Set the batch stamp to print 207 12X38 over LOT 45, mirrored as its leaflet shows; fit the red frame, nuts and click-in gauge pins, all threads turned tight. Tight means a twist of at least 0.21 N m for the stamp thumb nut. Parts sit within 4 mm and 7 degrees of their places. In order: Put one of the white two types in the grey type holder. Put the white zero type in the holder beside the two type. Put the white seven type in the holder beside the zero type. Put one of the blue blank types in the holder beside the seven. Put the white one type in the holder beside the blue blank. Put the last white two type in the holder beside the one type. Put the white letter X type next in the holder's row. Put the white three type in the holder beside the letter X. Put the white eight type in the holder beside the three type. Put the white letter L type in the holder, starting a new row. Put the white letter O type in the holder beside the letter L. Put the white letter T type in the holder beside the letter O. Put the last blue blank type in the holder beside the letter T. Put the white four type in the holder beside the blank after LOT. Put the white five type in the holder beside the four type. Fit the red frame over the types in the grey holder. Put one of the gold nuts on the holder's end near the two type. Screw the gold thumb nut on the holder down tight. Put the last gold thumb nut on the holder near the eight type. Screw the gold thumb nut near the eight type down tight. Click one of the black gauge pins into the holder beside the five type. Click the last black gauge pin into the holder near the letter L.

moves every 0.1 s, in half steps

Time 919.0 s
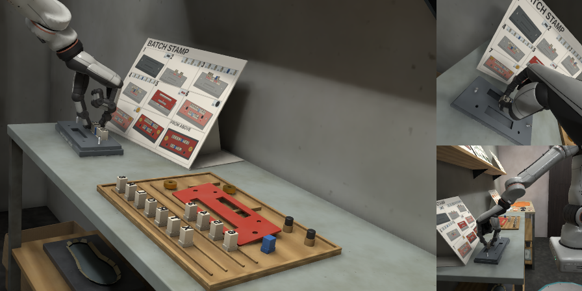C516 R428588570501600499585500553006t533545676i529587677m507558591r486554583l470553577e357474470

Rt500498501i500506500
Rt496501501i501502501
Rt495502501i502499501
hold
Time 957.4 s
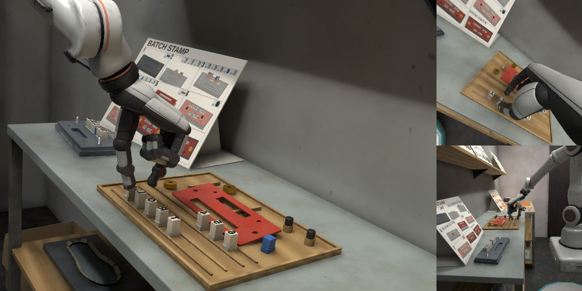C516 R473584464496600497582505558009t529544677i529590678m507558591r486553583l470553577e362474468

R499512501
R499524501500502500500
R500530500
R500526500
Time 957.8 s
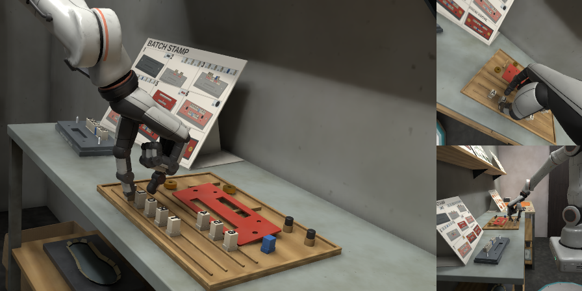C516 R473589464495600497582505557009t529544677i529590678m507558591r486553583l470553577e364474467

R500516500
hold
hold
R497498500
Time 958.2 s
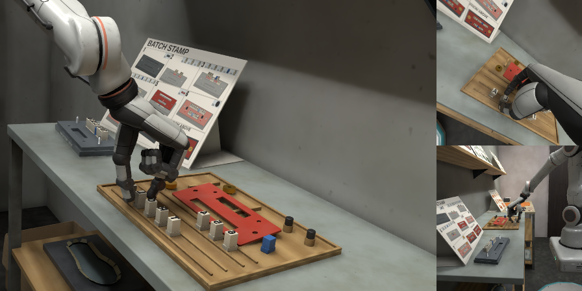C516 R473591464496600497582505557009t529544677i529590678m507558591r486553583l470553577e365474467

Rt500506500i500493500
hold
Ri500494500
hold
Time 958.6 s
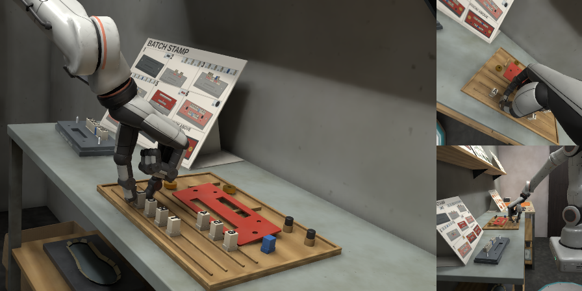C516 R473591464496600497582505557001t529548677i530584678m507558591r486553583l470553577e365474467

Rt499502499i501497500
Ri501495500
Rt498503499i500494499
Rt498504499
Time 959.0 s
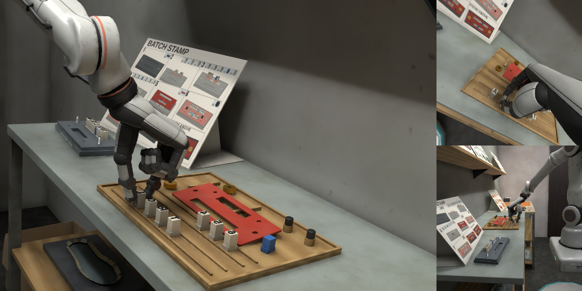C516 R473591464496600497582505557000t529548677i531583679m507558591r486553583l470553577e365474467

Rt500505499i499495498
Rt502505499i499498499
hold
hold
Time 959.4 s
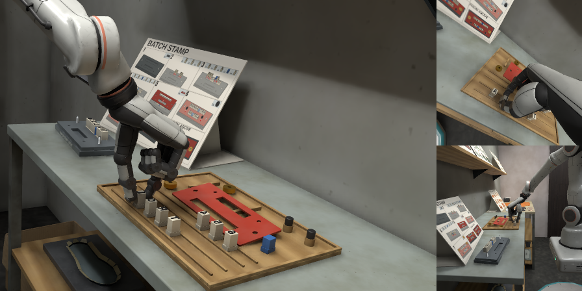C516 R473591464496600497582505557000t529549677i530584679m507558591r486553583l470553577e365474467

R500472500
R499446507
R492428533
R485432567499502501500
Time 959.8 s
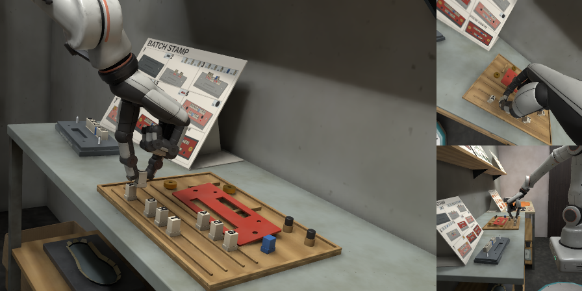C516 R472579469496600497582505557000t530550677i530584679m507558591r486553583l470553577e359474469

R480450600
R474476622501502501500
R464492629501504501500
R456494630
